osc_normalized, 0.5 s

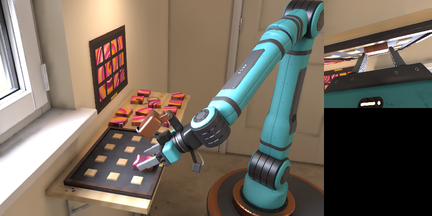R 551 281 873, 79 -18 -59, 22 98 0, 61. Camera 495 991 1372, 1 -91 -42, -100 -1 0

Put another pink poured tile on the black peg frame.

[-0.052, -0.208, 0.194, 0.005, -0.012, -0.171, -0.37]
